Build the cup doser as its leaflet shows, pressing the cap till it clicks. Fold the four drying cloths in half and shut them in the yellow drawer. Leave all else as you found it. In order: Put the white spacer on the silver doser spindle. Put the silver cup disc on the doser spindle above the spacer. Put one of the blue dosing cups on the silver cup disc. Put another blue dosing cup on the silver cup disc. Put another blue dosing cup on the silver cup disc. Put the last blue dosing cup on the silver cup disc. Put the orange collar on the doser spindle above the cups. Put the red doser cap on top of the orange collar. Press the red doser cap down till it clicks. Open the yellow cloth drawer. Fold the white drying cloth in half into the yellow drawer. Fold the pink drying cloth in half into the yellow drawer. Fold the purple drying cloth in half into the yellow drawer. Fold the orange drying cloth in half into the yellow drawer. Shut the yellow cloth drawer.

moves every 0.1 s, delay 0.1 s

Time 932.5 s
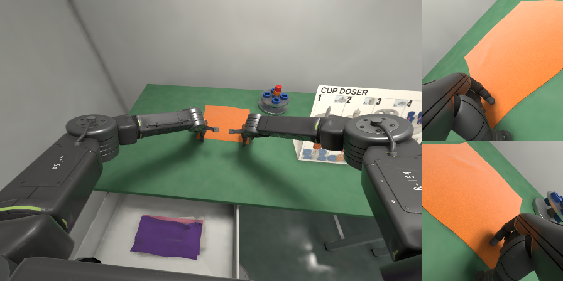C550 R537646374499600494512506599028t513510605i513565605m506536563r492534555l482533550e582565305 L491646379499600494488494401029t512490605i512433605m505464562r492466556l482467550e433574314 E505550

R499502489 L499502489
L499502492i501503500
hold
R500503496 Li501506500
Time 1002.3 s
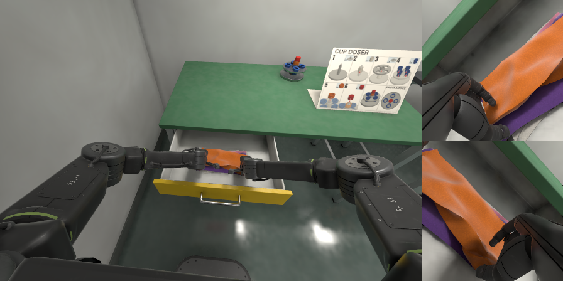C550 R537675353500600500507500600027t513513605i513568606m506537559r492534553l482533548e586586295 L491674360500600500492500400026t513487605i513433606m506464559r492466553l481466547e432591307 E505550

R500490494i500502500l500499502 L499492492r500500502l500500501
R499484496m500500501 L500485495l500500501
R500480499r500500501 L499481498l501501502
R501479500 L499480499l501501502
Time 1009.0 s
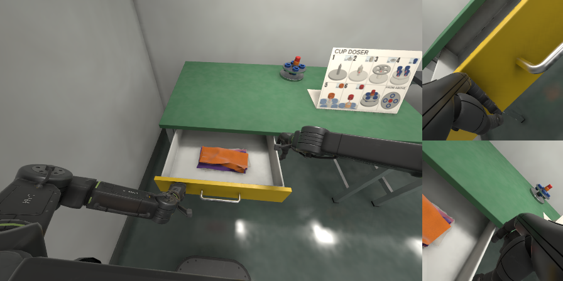C550 R566629348500600500508500600035t512506604i513572606m505537563r492533555l482532550e618558277 L470676321500600506485506401000t512467604i515458605m506464558r492465551l482466546e403591291 E505550

L503499528503499499500i501503499
L502499529504499500500
L503499529504499500500
L502499529504499500500
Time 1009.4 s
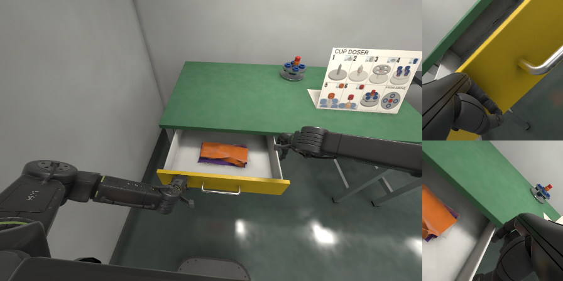C550 R566630348500600500508500600035t512506604i513572606m505537563r492533555l482532550e618558277 L471676330501599510486510401000t512467604i515459605m506464557r492465551l482466546e405591293 E505550

L502498530504499499500m500499500
L502498530504499499500i500502499e510498509
L503499530504499499500
L503499530504499500500t500496498i500501499
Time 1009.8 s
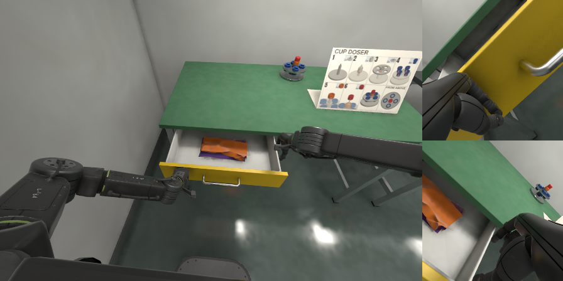C550 R566630348500600500508500600035t512506604i513572606m505537563r492533555l482532550e618558277 L472676340502599514487515402000t512467604i515459605m506464556r492465551l482466546e408591295 E505550

L503499529504499500500t500496499i500499500m500499502r500500501l500501501
L502499529504499500500i500500499m500500503
L502499529504499499500t500495498
L502499529504499499500t500496499i500499500e513500508
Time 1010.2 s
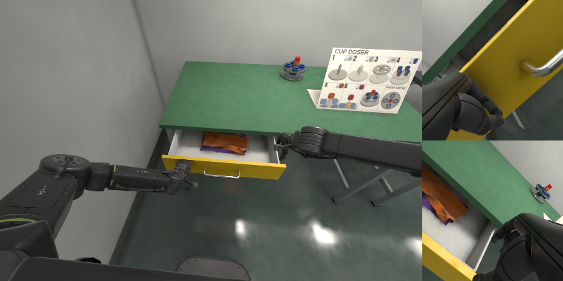C550 R566630348500600500508500600035t512506604i513572606m505537563r492533555l482532550e618558277 L473676350501598519489519402000t512468605i515459605m506464557r492465552l482467547e412591298 E505550

L502499529505499499500r500501501l501500501
L502499529t500496498i500500499
L502498529504499500500i500499500
L502498529504499500500
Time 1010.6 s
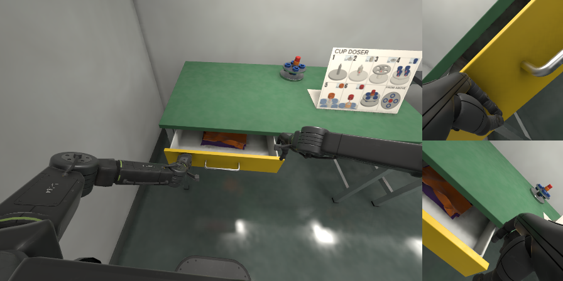C550 R566630348500600500508500600035t512506604i513572606m505537563r492533555l482532550e618558277 L473676360502597523490523403000t512468604i515459605m506465558r492466553l482467548e416592300 E505550

L503498529505499500500t500495498i500501499r500500499l500500499
L503499529505499499500i500501499m500499500r500499499
L503499529504499499500e520502507
L502499529504499499500t501495499l500499499
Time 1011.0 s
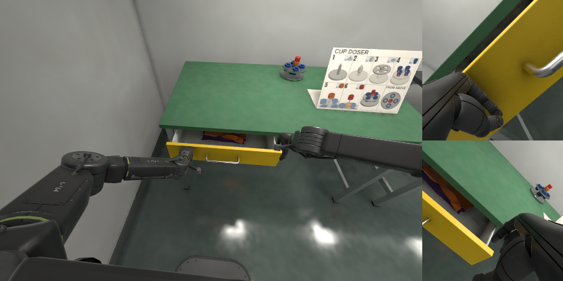C550 R566630348500600500508500600035t512506604i513572606m505537563r492533555l482532550e618558277 L474675369502596528491528404000t512468604i515460605m506465557r492466552l482467547e421593302 E505550

L502499528504499500500i501500500r500500499
L502499527504499500500
L502499523504500500500
L501499520
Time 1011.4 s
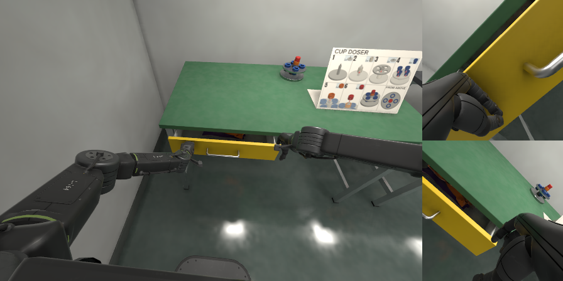C550 R566630348500600500508500600035t512506604i513572606m505537563r492533555l482532550e618558277 L475676379502595532492532406000t512468604i516460605m506464557r492465551l482466546e427594304 E505550

L501499516502500500500t500496498
L501499513502499500500
L500499509
hold
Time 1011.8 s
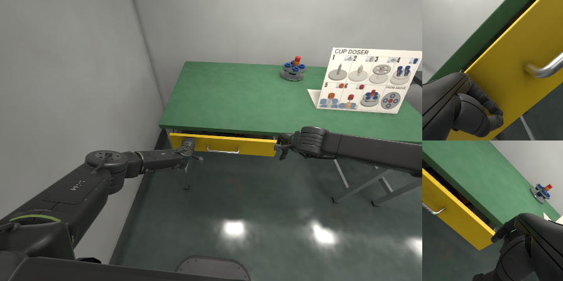C550 R566630348500600500508500600035t512506604i513572606m505537563r492533555l482532550e618558277 L475676385502594535492535407000t512468603i516459605m506464557r492465551l482466546e432596304 E505550

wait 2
Li499499500
hold
L500499500
L500499502
L500499503
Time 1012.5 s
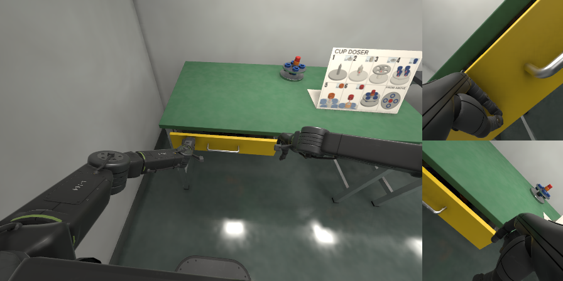C550 R566630348500600500508500600035t512506604i513572606m505537563r492533555l482532550e618558277 L476675386502594535493535407000t512468603i515459605m506464557r492465551l482466546e434596304 E505550

L500499505
L500499505
L500499505
L500499505
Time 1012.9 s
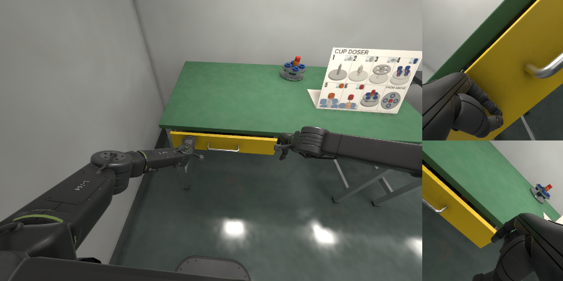C550 R566630348500600500508500600035t512506604i513572606m505537563r492533555l482532550e618558277 L476675388502594535493535407000t512468603i515459605m506464557r492465551l482466546e435596304 E505550

L500499506
L500499506
L500499505
L500499505
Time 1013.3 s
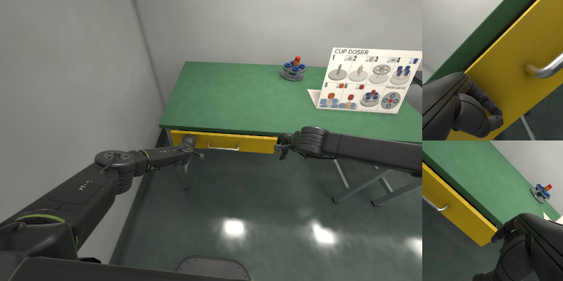C550 R566630348500600500508500600035t512506604i513572606m505537563r492533555l482532550e618558277 L476675390502594535493535407000t512468603i515459605m506464557r492465551l482466546e437596305 E505550

L500499504t500496499
L500499504
L500499503i501499500
L500499503i501499500
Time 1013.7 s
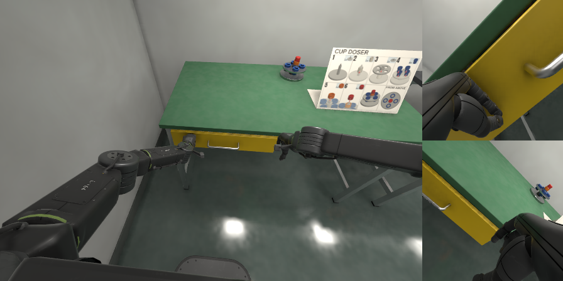C550 R566630348500600500508500600035t512506604i513572606m505537563r492533555l482532550e618558277 L476675392502594535493535407000t512468604i515459605m506464557r492465551l482466546e439597305 E505550

L500499503i500499500
L500499503
L500499503
L500499503
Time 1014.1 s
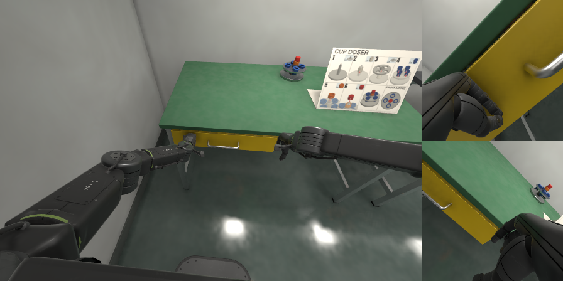C550 R566630348500600500508500600035t512506604i513572606m505537563r492533555l482532550e618558277 L476675393502594535493535407000t512468604i516459605m506464557r492465551l482466546e441597305 E505550

L500499503
L500499503
L500499503
L500499503
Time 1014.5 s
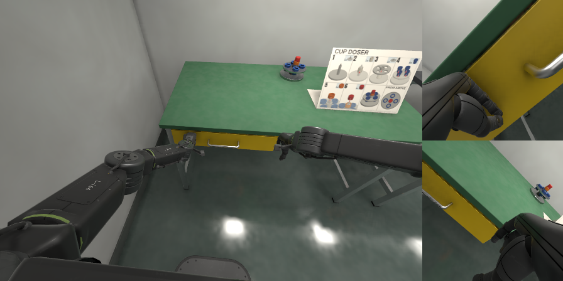C550 R566630348500600500508500600035t512506604i513572606m505537563r492533555l482532550e618558277 L476675394502594535493535407000t512468604i516459605m506464557r492465551l482466546e443597305 E505550

L500499503
L500499503
L499499503i500499500
L499499503
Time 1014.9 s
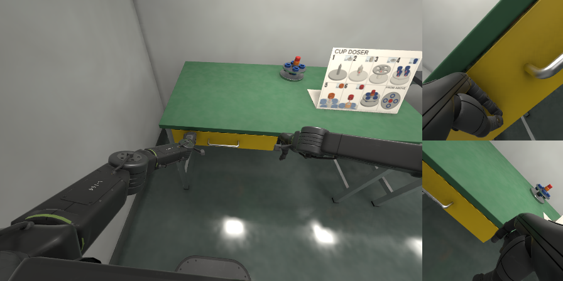C550 R566630348500600500508500600035t512506604i513572606m505537563r492533555l482532550e618558277 L476675395502594535493535407000t512468604i516459605m506465556r492465551l482466546e445597305 E505550

L500499504
L500499504m499498502
L499500499500500500500
hold
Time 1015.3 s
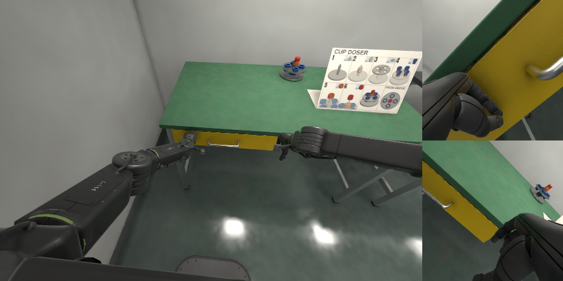C550 R566630348500600500508500600035t512506604i513572606m505537563r492533555l482532550e618558278 L476675397502593536493536407000t512468604i516459605m506466554r492465551l482466546e448598306 E505550

hold
Li500499500
hold
hold
R501499499t500497500i500503500 L499499496498501500500t501498499i501498500
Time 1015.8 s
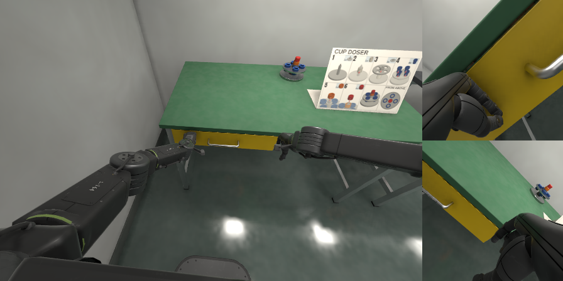C550 R566630348500600500508500600035t512506604i513572606m505537563r492533555l482532550e618558277 L476675396502593536493536407000t512468604i516459605m505465555r492465551l482466546e446598305 E505550

R502499498t500491500i500509500 L498498491t500511502i500485503m500499503r500500501l500500501
R503499497t500486500i500514499 L497497484497501500500t500533502i498462502r500500502l500501502
R504499495t500486499i500513498 L495495478t500543499i498452498m500500505l500501503
R505499494 L494494472497501500500i498463495r500500502
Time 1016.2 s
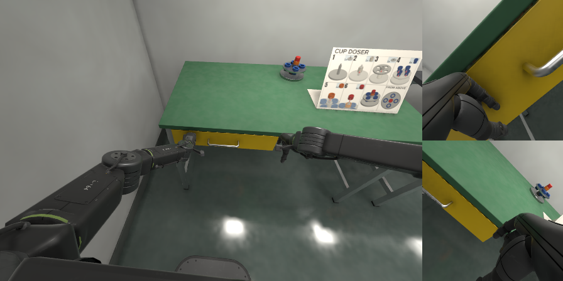C550 R567630347500600500508500600053t512495605i513584605m505537563r492533555l482532550e618558276 L476675392502594534492534406024t512488607i515439609m505464558r492465552l482467547e441597305 E505550

R506499493 L493492471497501500500i498471492
R507500494 L492491471496500499500i498479492r499500502l500500501
R508500494 L491491472496500499500t501501500i499490495e469487498
R508500493 L491490473495500500500i500499500
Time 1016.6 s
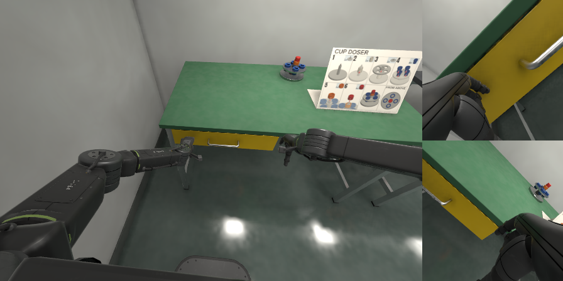C550 R570630346500600500508500600061t512489603i513589604m505537563r492533555l482532550e620558274 L474673383502595531492531405064t512512602i513407602m505464562r492466554l482467549e429594304 E505550

R508499493 L490489475495501500500i500503501r500501501
R508499493 L490488477495501500500
R507499493 L489486478496500500500t500499500i500502501
R507499493 L489485479496500500500i500501501
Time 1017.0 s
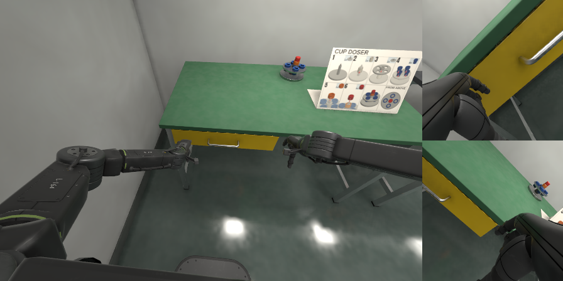C550 R572630344500600500508500600061t512489603i513589604m505537563r492533555l482532550e621558271 L471669375503596527492527404062t513512603i513410603m505464562r491466556l482467550e420590303 E505550

R507499493 L488484479496500500500
R507499494 L488482480495500500500
R508499494 L488480480495500501500
R508500494 L488479481495500501500
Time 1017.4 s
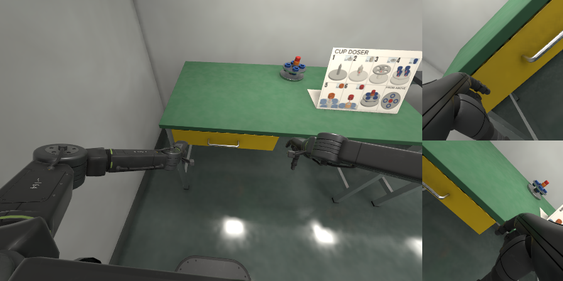C550 R575630342500600500508500600061t512489603i513589604m505537563r492533555l482532550e623558268 L468664369502598522492522403061t513511603i513411604m505464562r491466556l482467550e412586301 E505550

R508500493 L488478481496500500500e480480496
R508500493 L487477482496500500500
R508499493 L487475483496500500500
R507499494 L486473484495500500500
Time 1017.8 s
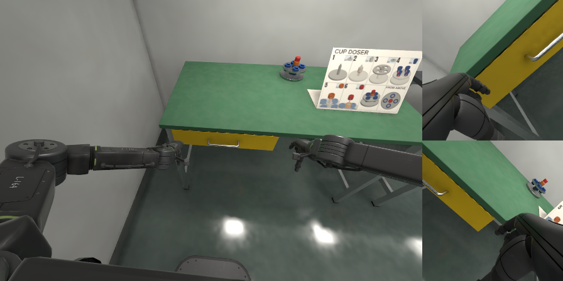C550 R577630340500600500508500600061t512489603i513589604m505537563r492533555l482532550e624558265 L464658363502598518492518402061t513511603i513411604m505464562r491466556l482467550e405579300 E505550

R507499494 L486472485495500500500
R507499494 L485471486495500500500
R507499493 L485470487495501501500
R507499494 L486471489496501501500
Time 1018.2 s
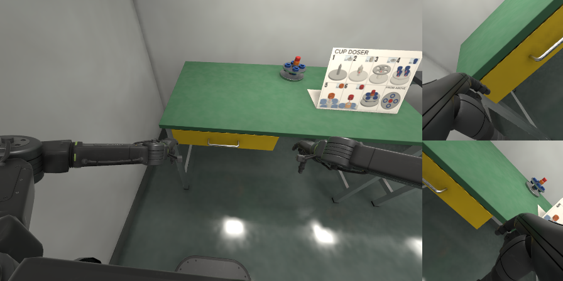C550 R580630338500600500508500600061t512489603i513589604m505537563r492533555l482532550e625557262 L459648358502599513492513401061t513511603i513411604m505464562r491466556l482467550e398573297 E505550

R507499494 L487472491496500501500
R506499495 L489477493497500500500e489483493
R504499496 L491482495e492485495
L495489497e496490498
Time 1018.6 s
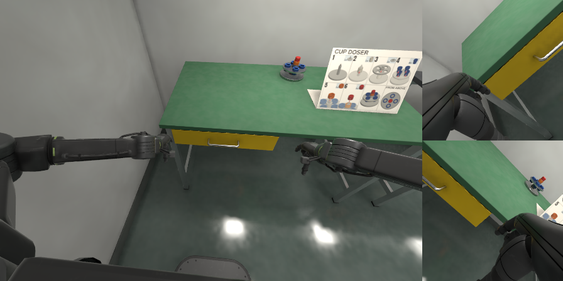C550 R583630337500600500508500600061t512489603i513589604m505537563r492533555l482532550e626557260 L455639355501600509491509401061t513511603i513411604m505464562r491466556l482467550e393567293 E505550

R501500498 L497494498499500500500e498495499
L499497499
hold
hold
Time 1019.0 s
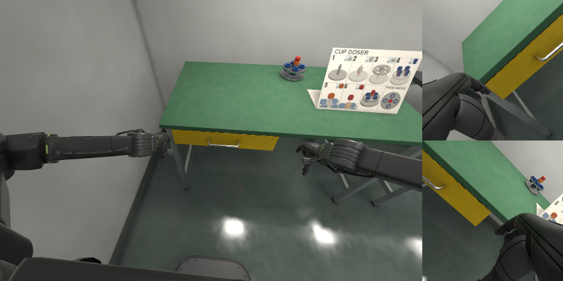C550 R583630336500600500508500600061t512489603i513589604m505537563r492533555l482532550e627557259 L454637354501600508491508401061t513511603i513411604m505464562r491466556l482467550e392564292 E505550

hold
hold
hold
hold
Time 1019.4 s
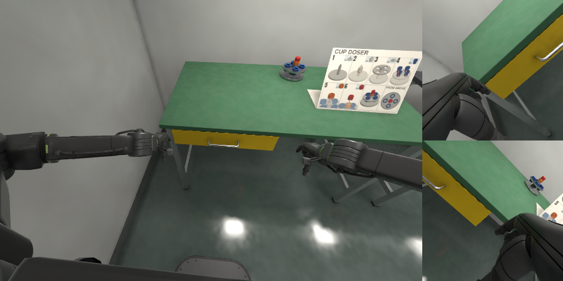C550 R583630336500600500508500600061t512489603i513589604m505537563r492533555l482532550e627557259 L454637354501600507491508401061t513511603i513411604m505464562r491466556l482467550e392564292 E505550

hold
hold
hold
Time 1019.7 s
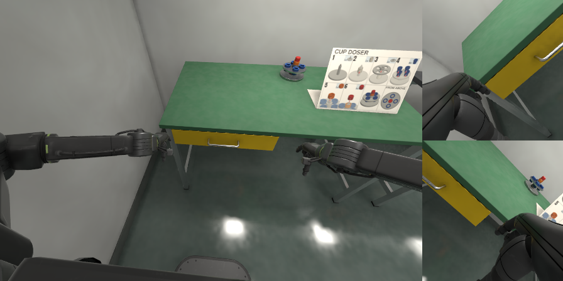C550 R583630336500600500508500600061t512489603i513589604m505537563r492533555l482532550e627557259 L454637354501600507491508401061t513511603i513411604m505464562r491466556l482467550e392564292 E505550

hold
hold
hold
hold
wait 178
done
